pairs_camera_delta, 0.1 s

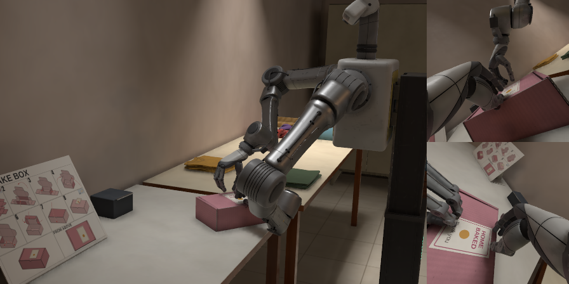R 59 171 1934, -5 98 19, -97 -1 -25, 24, tips 15 30 135, 25 70 136, 6 70 135, -11 72 131. L 113 205 1831, -46 51 73, 38 85 -35, 7, tips 18 -44 132, 25 -67 136, 6 -67 135, -11 -67 131. Base. Camera 1429, 2 -98 -19

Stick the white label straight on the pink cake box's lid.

R: position x=-2 y=+10 z=+2 rotation rx=-0.3 ry=+0.2 rz=-0.1 grip=+1 thumb thumb_x=+0 thumb_y=+1 thumb_z=+0 index index_x=+0 index_y=-1 index_z=+0 middle middle_x=+1 middle_y=+0 middle_z=+0 | L: position x=-6 y=+14 z=+7 rotation rx=-0.2 ry=-0.2 rz=+0.4 grip=+44 thumb thumb_x=-7 thumb_y=+44 thumb_z=+4 index index_x=+0 index_y=+1 index_z=-1 middle middle_x=+0 middle_y=+0 middle_z=+0 ring ring_x=+0 ring_y=+0 ring_z=+0 | base forward=+0 left=+0 turn_left=+0.0
